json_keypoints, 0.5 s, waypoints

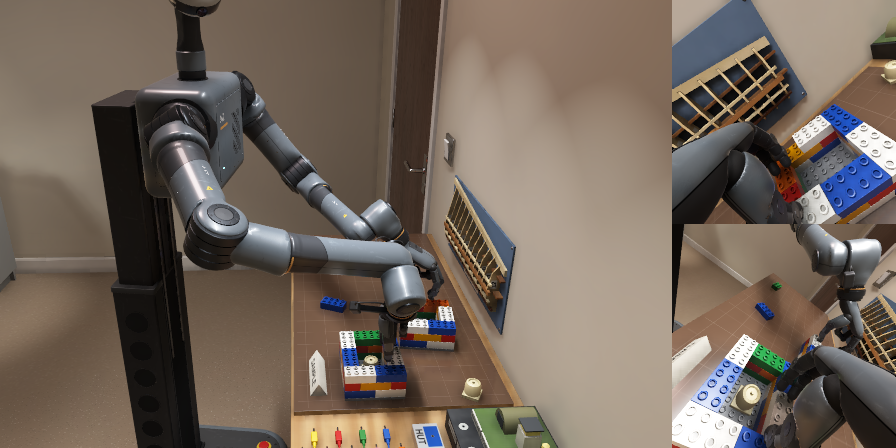R 516 -271 106, 0 -1 -100, -1 100 -1, 42, tips 17 17 124, 26 76 125, 6 76 125, -13 40 66. L 596 -17 95, 2 -3 -100, -100 0 -2, 42, tips 16 -17 123, 26 -76 125, 6 -76 125, -13 -40 67. Base. Camera 477 -1283 825, -7 91 -40, 100 8 2
{"right": {"points": [515.9, -270.3, 225.5, 516.0, -302.4, 105.8, 515.2, -240.5, 105.2], "thumb": [16.5, 17.3, 123.7], "index": [26.2, 75.8, 124.6], "middle": [5.6, 75.7, 124.9], "ring": [-13.1, 40.3, 66.4]}, "left": {"points": [593.3, -12.9, 214.9, 565.2, -16.9, 94.3, 627.2, -17.0, 95.8], "thumb": [15.9, -17.3, 123.0], "index": [26.2, -75.9, 124.6], "middle": [5.6, -75.7, 124.6], "ring": [-13.1, -40.1, 66.5]}, "base": [0.0, 0.0, 0.000]}

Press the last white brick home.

{"right": {"points": [518.4, -269.9, 224.3, 517.6, -302.3, 104.7, 516.7, -240.5, 104.0], "thumb": [16.7, 17.3, 123.6], "index": [26.6, 75.8, 124.6], "ring": [-13.3, 40.2, 65.0]}, "left": {"points": [591.6, -11.4, 191.0, 563.2, -15.2, 70.4, 625.0, -15.1, 71.7], "thumb": [16.9, -16.9, 123.2], "index": [26.6, -75.9, 124.6], "middle": [5.6, -75.8, 124.5], "ring": [-13.3, -40.3, 65.7]}, "base": [-0.1, 0.0, 0.000]}
